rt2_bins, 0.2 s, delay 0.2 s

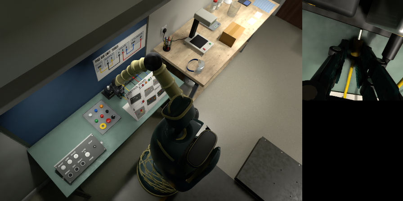R 672 -111 21, 0 -10 -99, -3 -99 10, 24. Base. Camera -24 521 1603, 25 -42 -87, -78 -62 8

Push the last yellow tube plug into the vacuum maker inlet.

0 128 128 128 128 128 128 255 128 128 128
